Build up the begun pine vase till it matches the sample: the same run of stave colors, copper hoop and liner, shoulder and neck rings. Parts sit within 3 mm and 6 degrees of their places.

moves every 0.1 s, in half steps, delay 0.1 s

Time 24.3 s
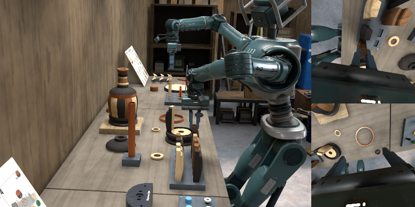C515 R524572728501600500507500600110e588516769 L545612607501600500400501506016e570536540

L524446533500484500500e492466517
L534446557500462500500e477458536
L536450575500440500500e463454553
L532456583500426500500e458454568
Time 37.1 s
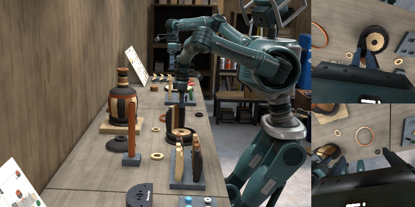C515 R525572728501600500507500600110e588516769 L535609668500600500494500400019e547523601

hold
hold
hold
L500488500
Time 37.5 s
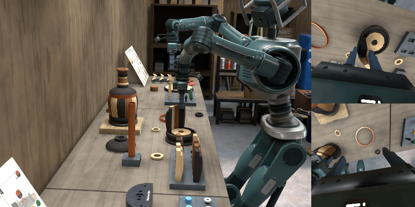C515 R525572728501600500507500600110e588516769 L535609668500600500494500400034e547523601

L500468500
L501454490500502500500
L503454470500506500500
L506462442500518500500e514470439
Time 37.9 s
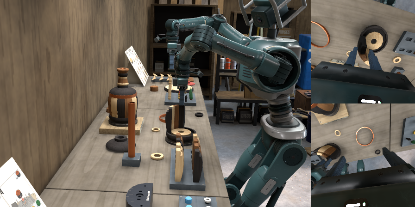C515 R525572728501600500507500600110e588516769 L535604668500600500493500400034e548520599

L508468414500534500500e519476413
L510476394500550500500e523488392
L513484385500564500500e528502383
L511490384500572500500e535510384
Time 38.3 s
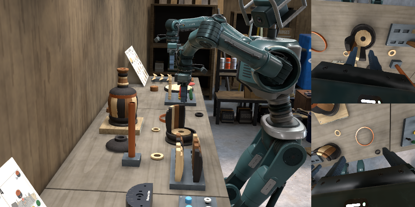C515 R525572728501600500507500600110e588516769 L537597651500600500471500404034e552516582

L511496381499574499500
L511500381497572500500
L511502381497572500500
L510506382497574500500e568534399
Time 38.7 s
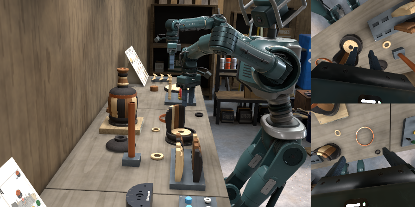C515 R525572728501600500507500600110e588516769 L539595627500600501427500431034e561520557

L510510382500574500500e578538406
L511516384499570499500
L511520384499566499500
L511528392497554500500
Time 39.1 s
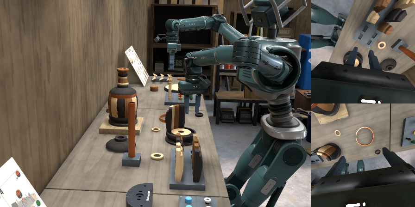C515 R525572728501600500507500600110e588516769 L542597602500600501403500477034e577528537

L509538409499536501500
L505542439497518500500
L501540470
L500530492
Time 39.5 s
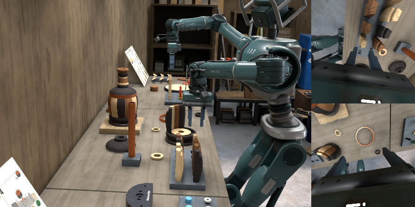C515 R525572728501600500507500600110e588516769 L544604584500600501400500505034e592539526

L500516497500500500500
hold
L500502500
hold
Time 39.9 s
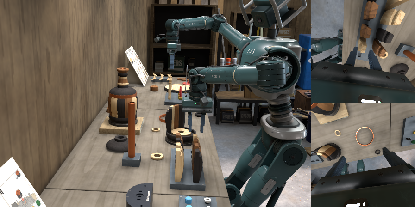C515 R525572728501600500507500600110e588516769 L544608582500600501400500506034e592540526

hold
hold
L499512501
L497524500
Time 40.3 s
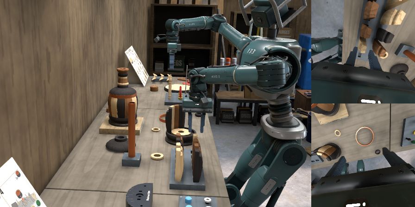C515 R525572728501600500507500600110e588516769 L544609583500600500400500506034e592540526

L499530499
L500526500500500500466e493514502
L501516501e497512500
hold
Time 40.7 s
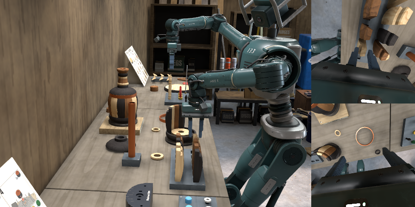C515 R525572728501600500507500600110e588516769 L543614583500600500400500506023e590542526

hold
L500496500
L500480500
L500460503
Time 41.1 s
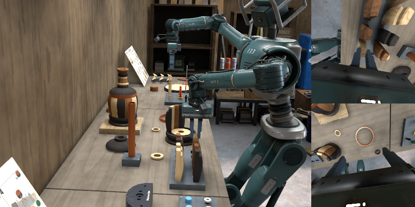C515 R525572728501600500507500600110e588516769 L543614583500600500400500506016e590542526

L499448521500498500500
L500442544500492500500
L501444575500480500500
L501446600500468500500
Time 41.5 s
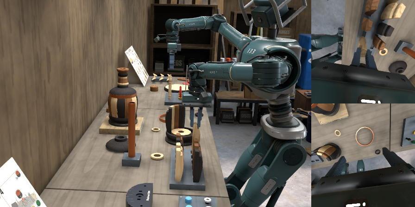C515 R525572728501600500507500600110e588516769 L543603589500600500400500502016e589539528

L500452613500458500500e416442569
L500458616500452500500e417440579
L500464619501450499500e422446588
L502470620503450500500e429452598
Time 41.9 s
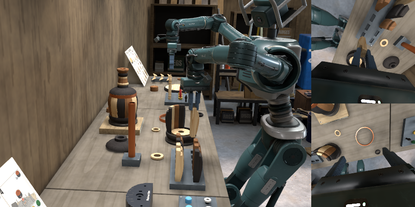C515 R525572728501600500507500600110e588516769 L544593612500600499404499471016e572528541

L500476622501450501500e438456603
L502480623501450501500e445462610
L500486624501452499500e454468616
L502494623501452499500
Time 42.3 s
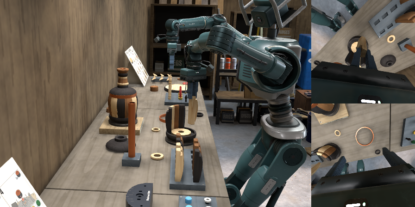C515 R525572728501600500507500600110e588516769 L544588638500600499420499439016e558519563

L502508620501456501500
L500522613501462501500
L499542585501474501500e481512590
L499558554501486501500e485520560
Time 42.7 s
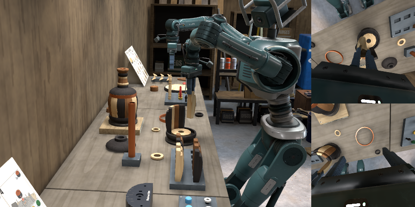C515 R525572728501600500507500600110e588516769 L545591662500600499442500419016e551516588

L498556523e487524531
L497546506e490522513
L499528499e496512504
L499512499
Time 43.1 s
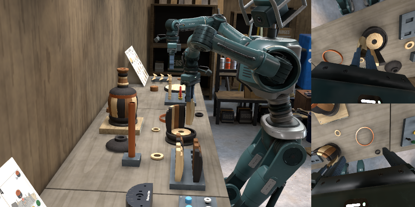C515 R525572728501600500507500600110e588516769 L545602667500600500445500417016e548521597

L499502499
hold
L500500500
hold
L500500500
L499502499
L494506497
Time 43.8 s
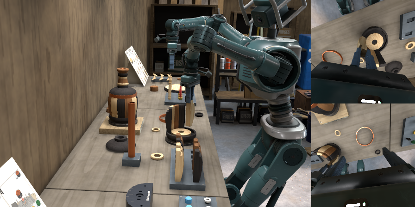C515 R525572728501600500507500600110e588516769 L545603667500600500445500417016e548521597

L493508496
L493506496
L493506496
L493506496
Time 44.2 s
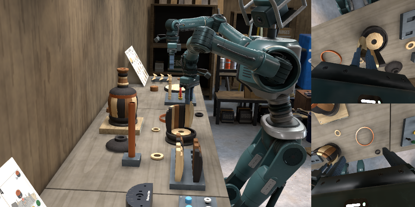C515 R525572728501600500507500600110e588516769 L543604666500600500445500417016e548522596

L496508499
L499510499
L500510500
L500510500
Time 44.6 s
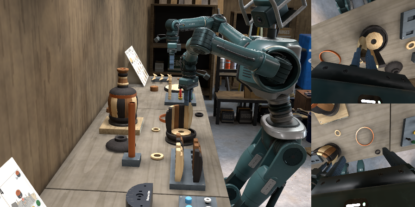C515 R525572728501600500507500600110e588516769 L542606666500600500445500417016e547523596

L500510500
L500512500
L500510500
L500510500
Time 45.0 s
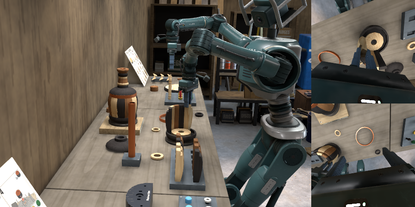C515 R525572728501600500507500600110e588516769 L542608666500600500445500417016e547524596

hold
hold
hold
L500500500500500500518
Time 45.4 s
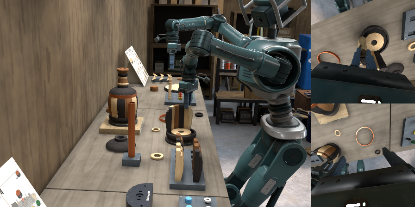C515 R525572728501600500507500600110e588516769 L542609666500600500445500417016e547525597

hold
hold
hold
hold
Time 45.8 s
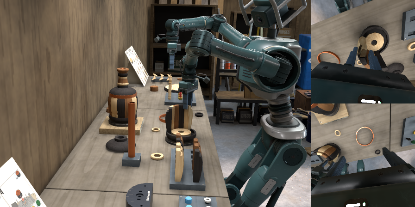C515 R525572728501600500507500600110e588516769 L542609666500600500445500417034e547525597

hold
L500488500
L500464500
L497450486500502500500
L493452461500506500500e513472454
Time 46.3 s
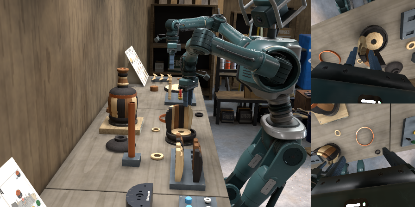C515 R525572728501600500507500600110e588516769 L542604666500600500445500417034e547524596

L488460428501516499500e518478426
L480470399500530500500e523490398
L477480382500544500500e528504383
L475486375500552500500e537512383
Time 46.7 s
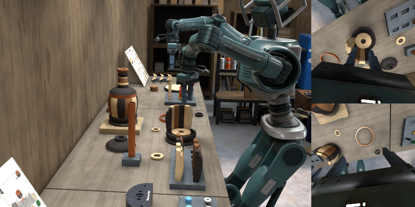C515 R525572728501600500507500600110e588516769 L539597649500600500432500427034e551520581

L477494373499554499500e544520387
L477498373499554499500e551526394
L477504373499554499500e557530399
L477508373499554501500e561532409
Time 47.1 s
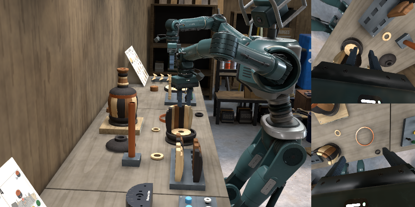C515 R525572728501600500507500600110e588516769 L534595623500600501409501458034e560523557

L478514375499554501500e564536418
L477518376499552501500e563536430
L479526383499544499500e557538443
L480536399499530499500e546534458
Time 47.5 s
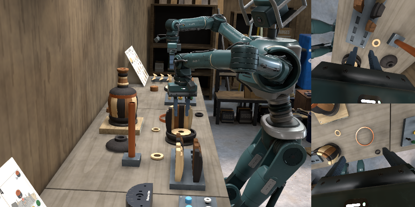C515 R525572728501600500507500600110e588516769 L530598596500600501400500495034e573531539

L487544427497518500500e529526475
L493542463499508501500
L497532489
L499518499
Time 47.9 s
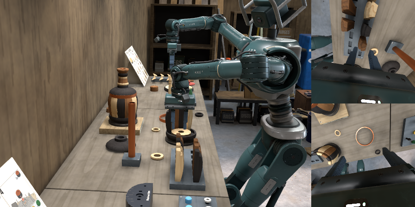C515 R525572728501600500507500600110e588516769 L527607584500600501400500506034e580537532

hold
L500502500
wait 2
L500514500
L501526501
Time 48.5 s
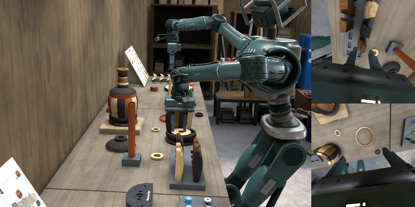C515 R525572728501600500507500600110e588516769 L527608584500600501400500506034e580538532

L501530501
L500526500500500500466
L500516500
hold
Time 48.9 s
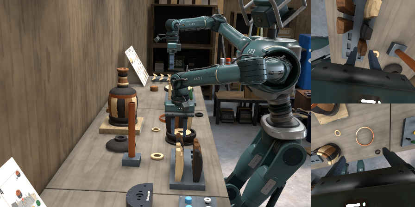C515 R525572728501600500507500600110e588516769 L527614584500600501400500506028e579539533

hold
hold
hold
L500496500
L500480500
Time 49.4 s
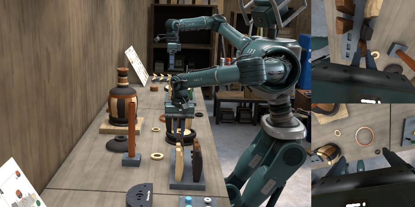C515 R525572728501600500507500600110e588516769 L527615584500600501400500506016e579540533

L499462501
L503444511500498500500
L509434528500496500500e496474507
L516432556500490500500e482464519
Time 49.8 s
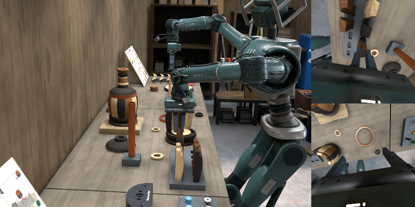C515 R525572728501600500507500600110e588516769 L528606585500600501400500505016e580536533

L522440584500484500500e468460531
L528452601500480500500e456458546
L530462608500476500500
L533472611500474500500
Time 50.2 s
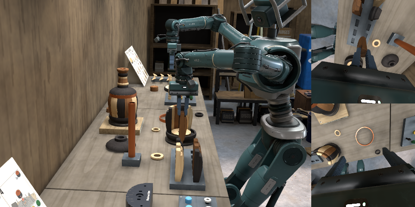C515 R525572728501600500507500600110e588516769 L532595600500600500400500495016e574530539

L533480614501476499500
L533488614501476499500e447464582
L533492614501474499500e450464590
L533498614500474500500e453470599
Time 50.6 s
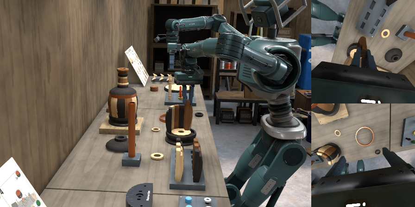C515 R525572728501600500507500600110e588516769 L539590624500600500403500477016e562522554

L533504614501476501500e457478603
L531512612501478501500e463486606
L530520605501482499500e470494604
L523534583501488499500
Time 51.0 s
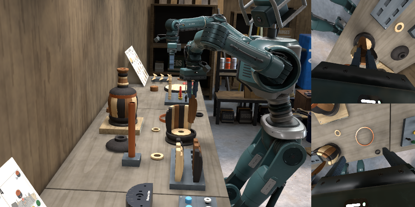C515 R525572728501600500507500600110e588516769 L546591647500600499408499460016e553517576

L516542556
L506544525
L502538507
L499524499
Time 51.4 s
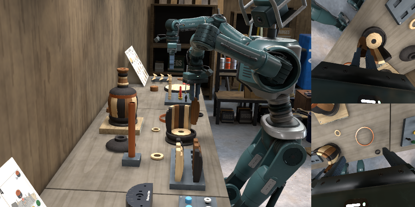C515 R525572728501600500507500600110e588516769 L550599660500600500410500455016e549519590

L500512500
hold
hold
hold
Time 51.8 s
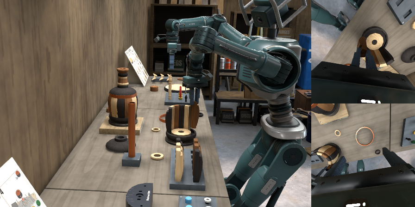C515 R525572728501600500507500600110e588516769 L549603660500600500410500456016e548521590

L499502499
L496504502
L493508502
L493508502
L493510502
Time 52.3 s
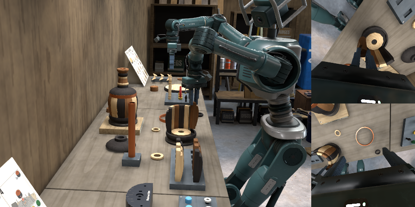C515 R525572728501600500507500600110e588516769 L548604661500600500410500456016e548522590

L493510502
L496510502
L497510500
L500512500
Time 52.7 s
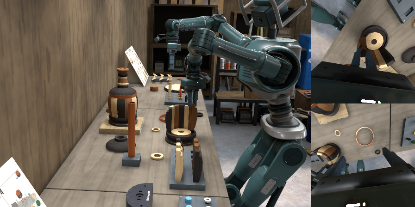C515 R525572728501600500507500600110e588516769 L547606661500600500410500456016e547523591

L500512500
L500512500
L500512500
L501510499
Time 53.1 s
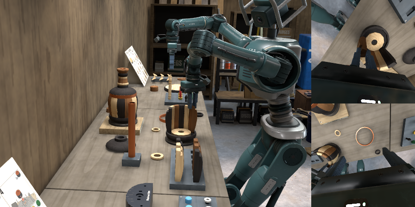C515 R525572728501600500507500600110e588516769 L547608661500600500410500456016e547525591

Le502494504
L500500500
hold
hold
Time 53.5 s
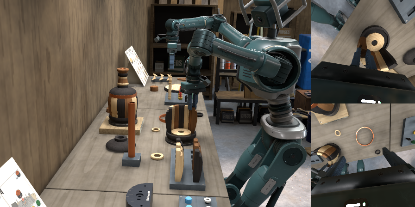C515 R525572728501600500507500600110e588516769 L547609661500600500410500456016e547524592

L500500500500498500518
hold
hold
hold
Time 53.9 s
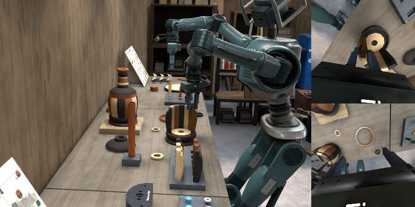C515 R525572728501600500507500600110e588516769 L547609661500600500411500455033e547524592

hold
hold
L500488500
L500466500
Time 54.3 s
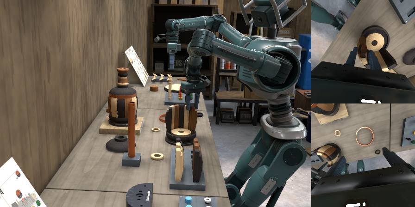C515 R525572728501600500507500600110e588516769 L547609661500600500411500455034e547524592

L497452486500502500500
L492452465
L484462435500506500500
L478470407500512500500e527490405
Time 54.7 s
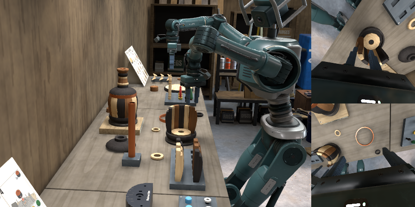C515 R525572728501600500507500600110e588516769 L546600656500600500410500456034e549521587

L474478387500518500500e537498389
L471484382500522500500e544508387
L473492380500524500500e550518393
L473496380499524499500e555520401
